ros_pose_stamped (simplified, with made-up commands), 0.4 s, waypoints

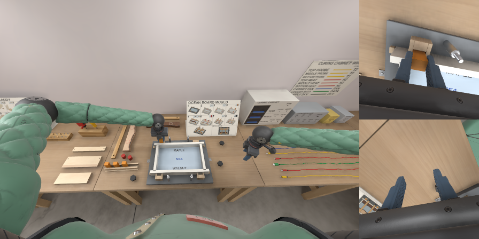R 502 -414 141, 0 0 -100, -93 36 0, 51. L 646 133 91, 1 0 -100, 2 -100 0, 25. Base. Head 0 46. Camera 144 -4 831, 69 0 -72, 0 -100 0
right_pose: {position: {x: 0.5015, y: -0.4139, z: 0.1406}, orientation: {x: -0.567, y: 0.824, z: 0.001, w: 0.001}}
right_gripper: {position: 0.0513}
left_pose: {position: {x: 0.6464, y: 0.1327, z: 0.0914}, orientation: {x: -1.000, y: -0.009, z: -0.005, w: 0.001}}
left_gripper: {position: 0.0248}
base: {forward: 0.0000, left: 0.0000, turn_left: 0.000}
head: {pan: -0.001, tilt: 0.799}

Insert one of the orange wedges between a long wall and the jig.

right_pose: {position: {x: 0.5015, y: -0.4137, z: 0.1406}, orientation: {x: -0.567, y: 0.824, z: 0.001, w: 0.001}}
left_pose: {position: {x: 0.6463, y: 0.1328, z: 0.0701}, orientation: {x: -1.000, y: -0.009, z: -0.005, w: 0.000}}
left_gripper: {position: 0.0000}
head: {pan: 0.000, tilt: 0.796}
